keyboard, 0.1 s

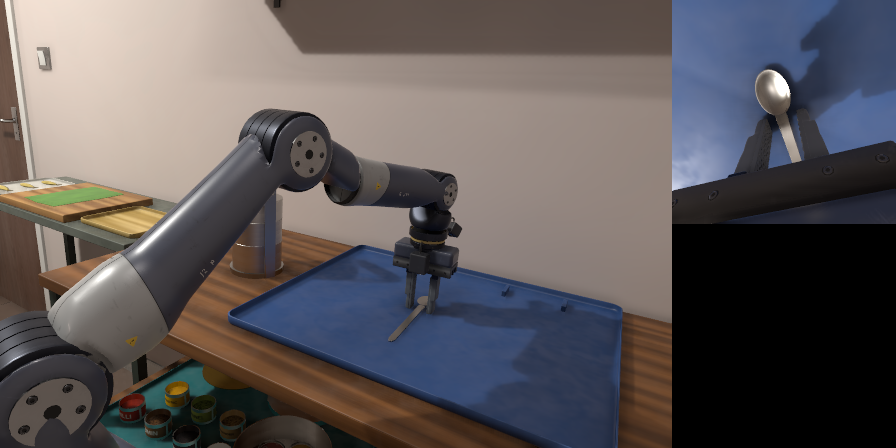R 182 384 811, 0 100 0, 87 0 -50, 31. Base. Camera 401, 1 28 96, 100 -5 0

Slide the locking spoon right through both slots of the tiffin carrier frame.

> a1 x31
